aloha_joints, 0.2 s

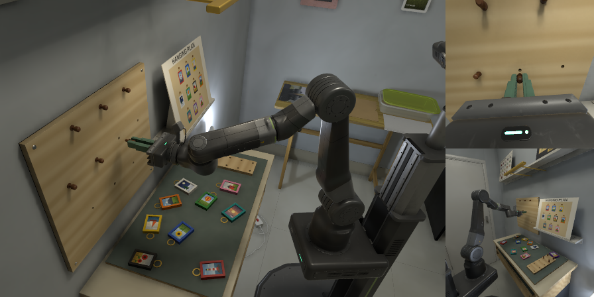R joints -6 27 77 66 -32 -62, 743 -61 387, 92 -38 -1, -38 -92 0, 11. Torso joints 419. Base. Camera 574 741 953, -10 -80 -59, -100 8 6
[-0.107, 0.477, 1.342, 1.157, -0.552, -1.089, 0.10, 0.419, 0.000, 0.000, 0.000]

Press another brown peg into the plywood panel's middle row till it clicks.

[-0.103, 0.481, 1.336, 1.156, -0.546, -1.089, 0.00, 0.419, 0.000, 0.000, 0.000]
